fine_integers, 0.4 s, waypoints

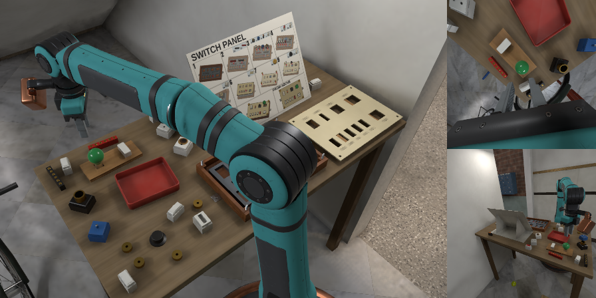R 676 239 1000, 0 0 -100, -91 40 0, 31. Base. Camera -144 350 1710, 57 -39 -72, -55 -84 2
67649,23949,100015,-17140,26314,74,3089,0,0,0

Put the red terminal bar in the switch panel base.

74603,19321,89975,-21812,22506,10,3089,1,0,0
